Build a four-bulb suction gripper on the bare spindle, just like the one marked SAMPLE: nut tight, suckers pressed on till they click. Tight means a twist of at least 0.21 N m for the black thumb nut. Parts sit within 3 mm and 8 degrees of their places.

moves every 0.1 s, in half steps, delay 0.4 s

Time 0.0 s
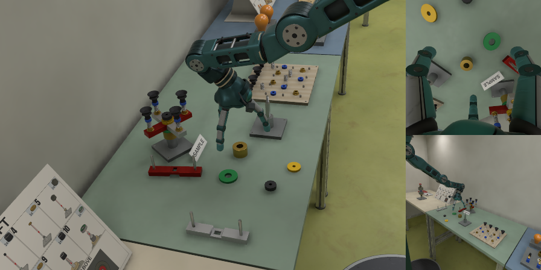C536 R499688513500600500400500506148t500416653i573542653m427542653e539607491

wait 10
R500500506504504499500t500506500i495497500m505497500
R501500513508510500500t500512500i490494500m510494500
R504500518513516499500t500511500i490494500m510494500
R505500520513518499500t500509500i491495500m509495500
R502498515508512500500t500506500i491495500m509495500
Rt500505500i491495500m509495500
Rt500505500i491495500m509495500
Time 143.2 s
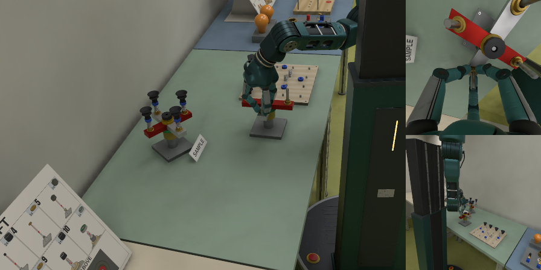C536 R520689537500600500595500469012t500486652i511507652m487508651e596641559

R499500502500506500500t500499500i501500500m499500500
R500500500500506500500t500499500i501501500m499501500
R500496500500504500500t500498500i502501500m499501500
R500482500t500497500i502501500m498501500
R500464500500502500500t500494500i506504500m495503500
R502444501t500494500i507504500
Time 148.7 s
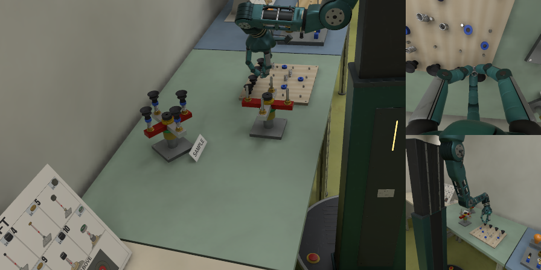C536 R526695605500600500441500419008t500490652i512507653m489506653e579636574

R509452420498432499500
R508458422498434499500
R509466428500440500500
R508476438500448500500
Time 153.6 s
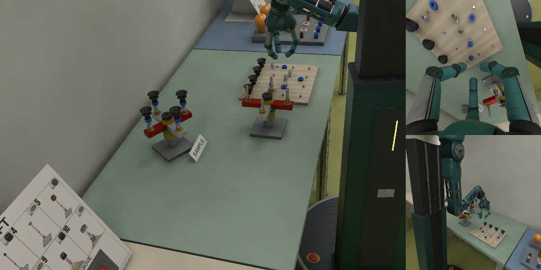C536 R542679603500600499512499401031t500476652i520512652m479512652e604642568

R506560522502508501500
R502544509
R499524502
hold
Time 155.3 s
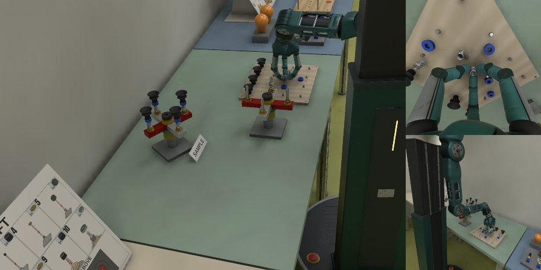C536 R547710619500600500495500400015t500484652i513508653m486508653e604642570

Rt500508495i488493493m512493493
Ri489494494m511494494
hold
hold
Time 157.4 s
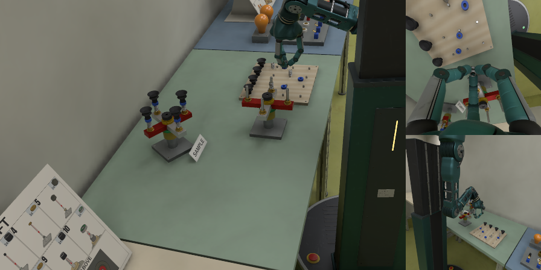C536 R544678586500600501537501407008t500487652i510506652m489506652e613642566

R491478409496466499500
R492484421498470499500
R494496445498478499500
R497506466498488499500
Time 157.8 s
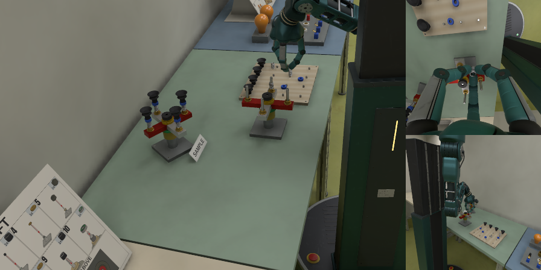C536 R542671565499600501562501421008t500487652i510506652m489506652e610642566

R500506485
R499502496500498500500
hold
hold
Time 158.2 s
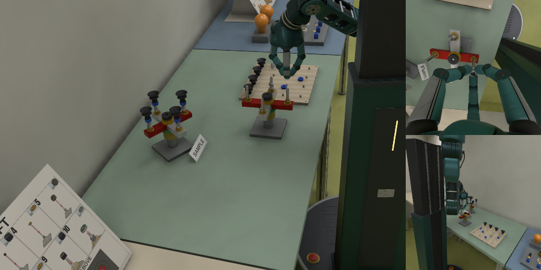C536 R540668549500600501577501436008t500487652i510506652m489506652e605642563

R500510500498500499500
R499518502
R499522502
R502520501
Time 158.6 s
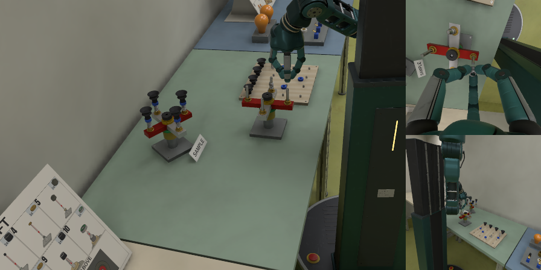C536 R540669547500600500579500438008t500487652i510506652m489506652e605642563

R500518500
R500514500
R500512500
R500512500
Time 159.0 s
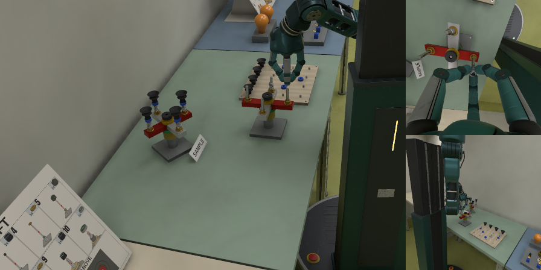C536 R539672547500600500579500438008t500487652i510506652m489506652e606642564

R500516500i490493494m509494495
R500520500
R500524500
R502526501
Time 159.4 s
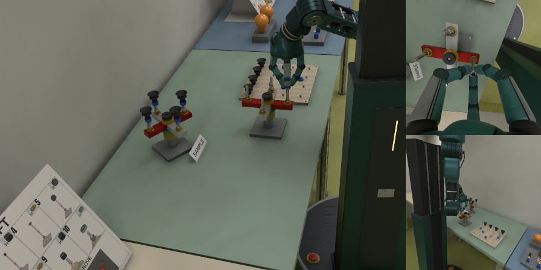C536 R539675547500600500579500438008t500487652i510506652m489506652e608642564

R500524500
R500522500
R500516500
R500510500
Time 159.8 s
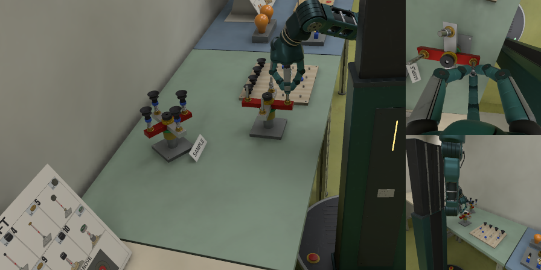C536 R540679547500600500579500438008t500487652i510506652m489506652e609642565

R500504500
hold
hold
hold
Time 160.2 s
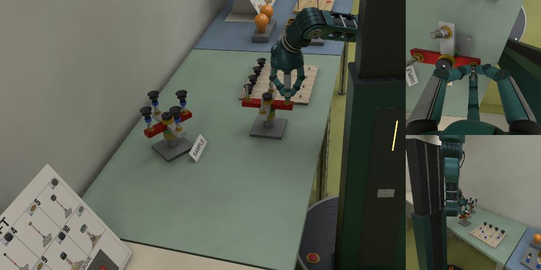C536 R540684547500600500579500438008t500487652i510506652m489506652e610642566

R500500500500498500500t500504498i495496497m505497497
R500500500500494500500t500501500i499500500m501500500
R500498500500494500500t500499500i501500500m499500500
R500496500500496500500t500498500i501501500m499501500
R500482500t500498499i502501499m498501499
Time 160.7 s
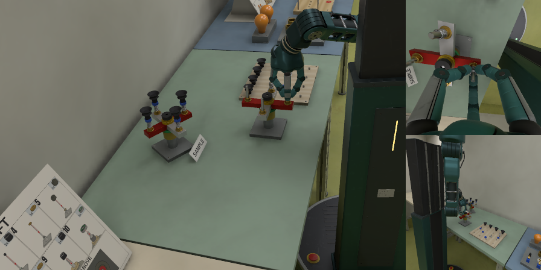C536 R540685547500600500579500438008t500487652i510506652m489506652e610642566

R499464502t500497500i502501500m498501500
R500440508500502500500t500492500i508505500m492504500
R503426519500508500500
R506432549500520500500
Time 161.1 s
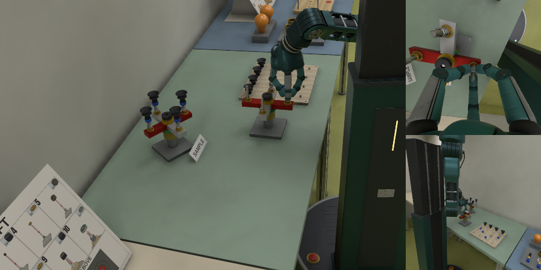C536 R540684547500600500581500441013t500485652i512507653m488507652e611642566

R510448581502534499500
R512472603501542498500
R514496609501544498500t500500501
R516512612502546499500
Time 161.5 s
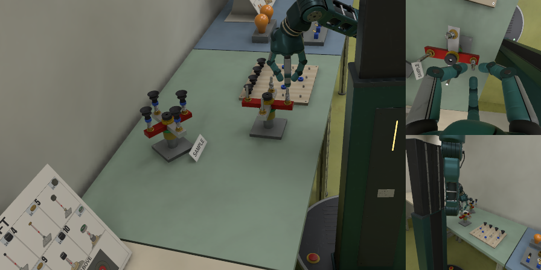C536 R540671550499600499578500438028t500477652i519511652m481511652e608642565

R516522610502546501500
R515530605502544501500
R516536604502544499500
R516542604502542499500
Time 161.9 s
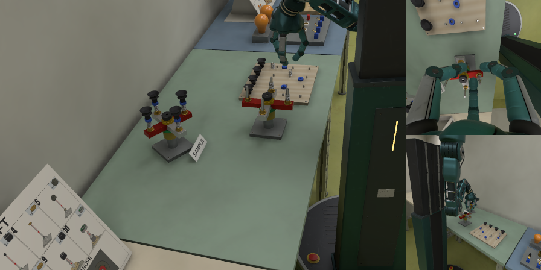C536 R543666571500600499556499417030t500476652i520512652m480512652e608642565

R514548603502542501500
R515554601502542501500
R516558597502540501500
R515564591504538501500
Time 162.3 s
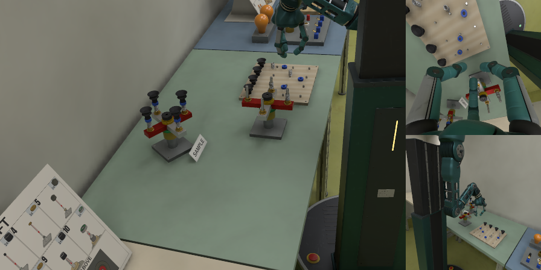C536 R547672594500600499527499404030t500476653i520512652m480512652e610642566

R513570582504536499500
R509574567502530499500
R507572552502522501500
R505560528
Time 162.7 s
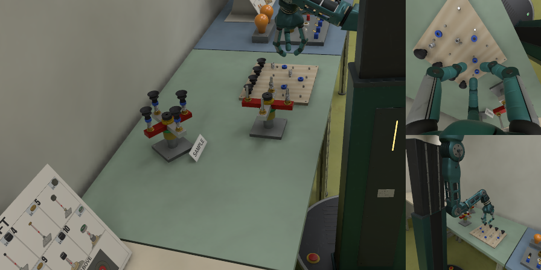C536 R551684615500600499497499400030t500477653i520512652m480512652e607642568

R501544511502504501500
R500524500
hold
hold
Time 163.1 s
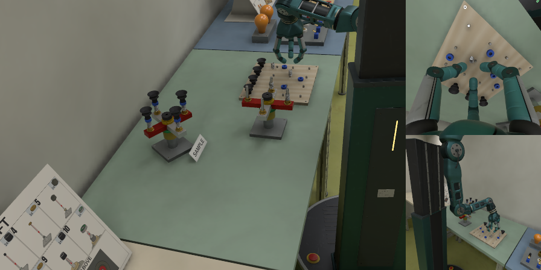C536 R553699628500600499478499402030t500476653i520512652m480512652e602642572

hold
R499512502t500503500i498499500m502499500
R500524500t500506500i496498500m504498500
R502528501
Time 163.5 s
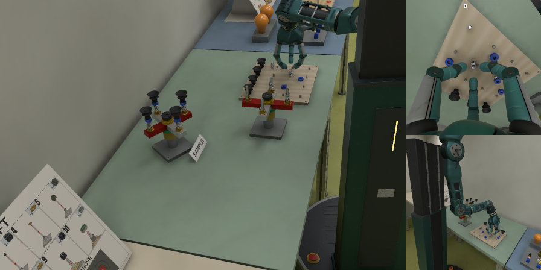C536 R553703628500600500477500403030t500477653i520512652m480512652e602642572

R500526500t500506500i496498500m504498500
R500520500t500505500i496498500m504498500
R500514500t500506500i496498500m504498500
Rt500506500i496497500m504498500
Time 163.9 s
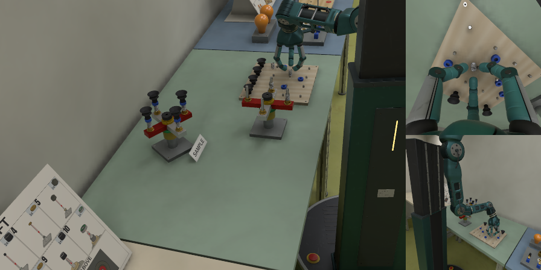C536 R553706628500600500477500403024t500481653i518510652m482510652e602642572

R500502500t500506500i496497500m504498500
Rt500502500i498499500m504497500
Rt500503498i496498498m504498498
Rt500506496i491495495m508496495
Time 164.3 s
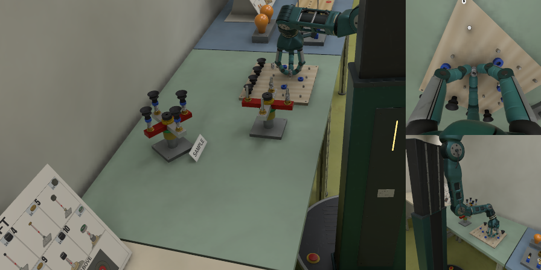C536 R553710628500600500477500403013t500487653i514508653m486508652e601642573

Rt500509495i488493493m511494493
R500498500
R500482500
R499462498
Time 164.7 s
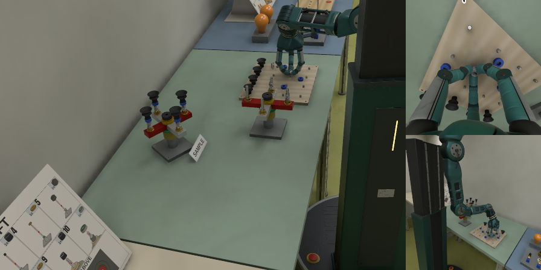C536 R553710628500600500477500403010t500490653i513507653m488507653e601642573

R492442483500494500500
R480430466500486500500
R469426446500480500500
R460430432498474499500
